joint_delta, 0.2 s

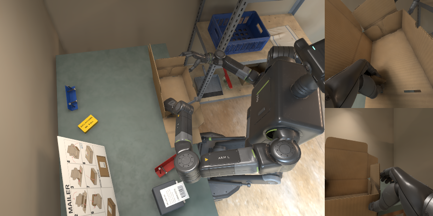R joints -16 16 26 100 114 -44 -58, 405 -324 890, 62 63 -46, 70 -19 69, 74, tips 14 0 125, 20 89 126, 4 89 125, -13 88 121, -27 89 109. L joints 70 20 -103 97 41 -48 55, 411 -53 815, -8 -1 -100, -74 67 5, 0, tips 13 -30 123, 20 -44 123, 4 -44 123, -12 -48 121, -27 -48 109. Torso joints 343. Base. Camera 429 549 1960, 3 -47 -88, -97 -23 9

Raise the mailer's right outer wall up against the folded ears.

R518479506484519458430492t501509500i501500500m500502500r501500500l500501500 L487500495492488508503500t503488497i500505498m500501499r500500500l500500500 B500500500
